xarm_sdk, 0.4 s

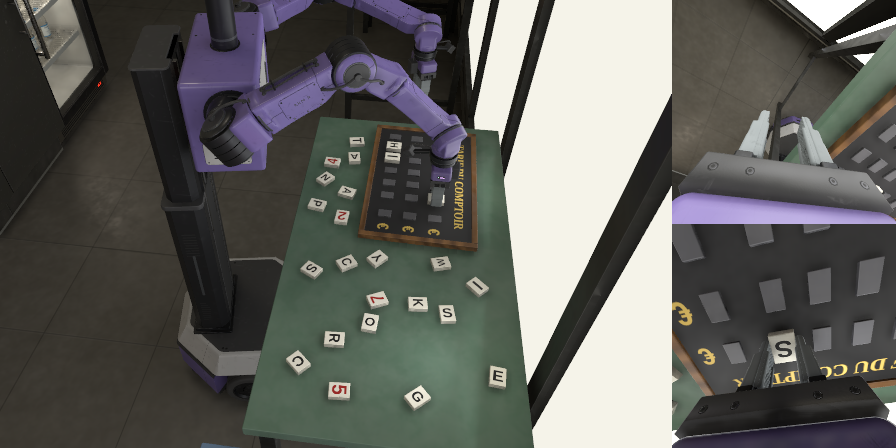R 564 -123 851, 1 -1 -100, 20 98 0, 32. L 585 325 886, 1 0 -100, 20 -98 0, 41. Base. Camera 236 -1225 1896, 4 70 -72, 100 -5 1
right.set_servo_cartesian([564.3, -123.2, 851.2, -179.8, 0.6, 168.2])
right.set_gripper_position(289)
left.set_servo_cartesian([584.9, 324.7, 885.6, -179.9, -0.5, 11.3])
left.set_gripper_position(371)
base.move(0.0, 0.0, 0.0)

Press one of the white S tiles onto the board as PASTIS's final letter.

right.set_servo_cartesian([564.2, -124.2, 842.3, -179.7, 0.0, 168.3])
right.set_gripper_position(1)
left.set_servo_cartesian([588.1, 324.3, 883.0, -179.8, -0.2, 11.3])
base.move(0.1, 0.0, 0.0)
